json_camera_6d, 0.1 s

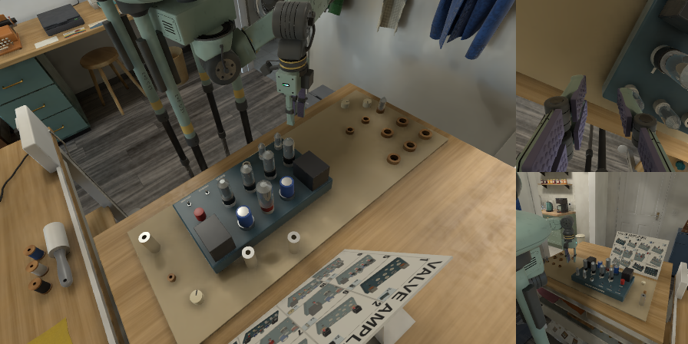R 99 -159 750, 12 63 77, -46 72 -51, 30. Base. Camera 655, -12 -62 -77
{"arm": {"position": [0.099, -0.159, 0.750], "rotation": [0.878, 0.299, -0.374, -0.464, 0.721, -0.514], "gripper": 0.030}, "base": [0.000, 0.000, 0.000]}

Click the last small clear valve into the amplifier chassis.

{"arm": {"position": [0.161, -0.183, 0.769], "rotation": [0.898, 0.270, -0.348, -0.425, 0.738, -0.524], "gripper": 0.033}, "base": [0.000, 0.000, 0.000]}
